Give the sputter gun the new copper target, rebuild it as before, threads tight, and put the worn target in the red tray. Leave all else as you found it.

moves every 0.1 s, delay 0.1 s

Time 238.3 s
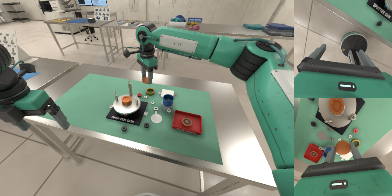C542 R500589378500600499451501587050e581542333 L425583303500600499600500502110e344553266

R455483472
R458501474
R465519478
R479538486
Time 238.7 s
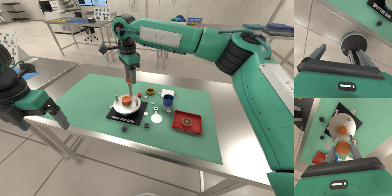C542 R481583368500600499451501587050e568538334 L425583303500600499600500502110e344553267

R493548493
R501545498
R502533499
R501516499
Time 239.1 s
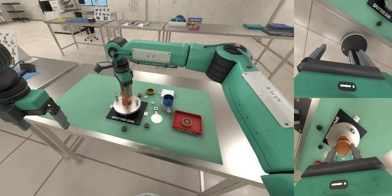C542 R475601364500600499451501587050e564547336 L425583303500600499600500502110e344553266

R501504498
hold
hold
hold
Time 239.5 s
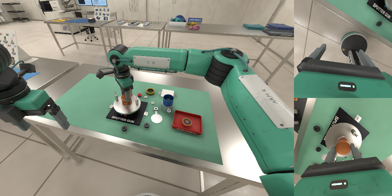C542 R475606364500600499451501587050e565549336 L425583303500600499600500502110e344553266

hold
R501499500
hold
R500500500
R500502499
